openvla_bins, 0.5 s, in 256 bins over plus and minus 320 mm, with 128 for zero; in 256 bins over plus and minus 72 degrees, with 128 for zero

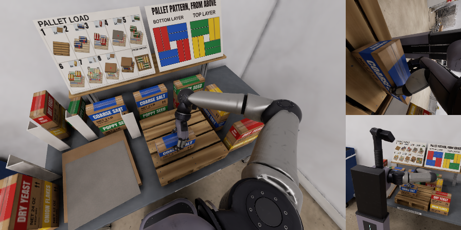R 12 110 614, -47 55 69, 33 83 -44, 56, tips 13 6 104, 18 75 106, 3 75 106, -10 74 102. Base. Head -23 53. Camera 728, 0 -60 -80

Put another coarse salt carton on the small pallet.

125 111 116 123 139 141 241 128 124 128 128 131 128 128 131 128 128 131 128 128 128 128 128 128
